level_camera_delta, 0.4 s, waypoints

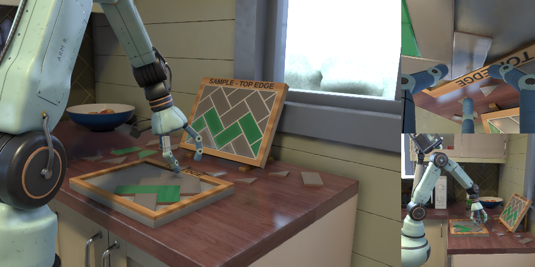R -45 295 962, 32 95 0, 30 -11 95, 63, tips 0 -40 147, 34 21 147, -34 20 147. Base. Camera 359, 0 22 98, 100 -1 0

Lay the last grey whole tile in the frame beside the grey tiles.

R609489518501455500503t500499500i502501500m499501500 B500500500
